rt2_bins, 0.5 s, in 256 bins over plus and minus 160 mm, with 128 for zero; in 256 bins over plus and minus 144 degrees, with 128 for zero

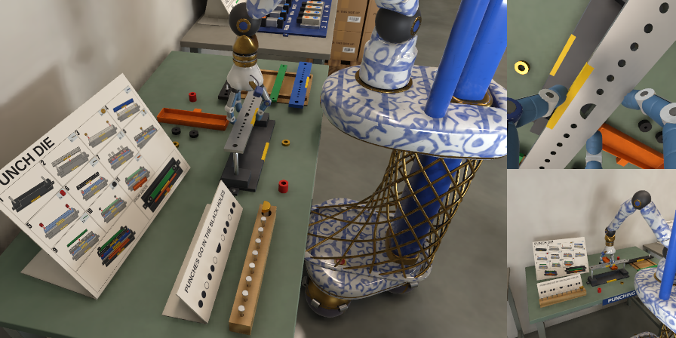R 423 206 950, 1 2 -100, 100 5 1, 57, tips 0 -34 147, 28 25 148, -31 22 147. Base. Camera 227 1063 1530, 15 -73 -66, -98 -20 0

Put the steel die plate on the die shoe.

0 128 128 115 128 128 128 180 128 128 128 128 128 128 128 128 128 128 128 128
